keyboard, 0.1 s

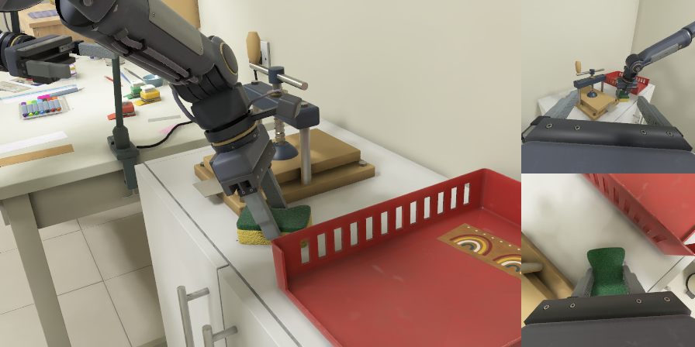R -5 369 645, 35 93 -8, -22 0 -97, 51. L -297 185 878, 92 7 -38, -38 1 -92, 110. Camera 396, -3 42 91, 100 7 0

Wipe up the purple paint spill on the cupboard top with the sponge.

R> a9 x1
